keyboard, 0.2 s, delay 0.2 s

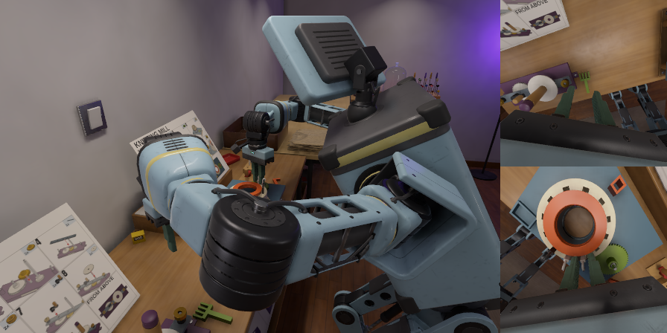R 13 477 947, 1 100 -2, -69 2 73, 18. L -165 410 526, 1 100 0, 73 -1 68, 34. Base. Camera 620, -1 41 91, 100 4 0

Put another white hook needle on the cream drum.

R> r22
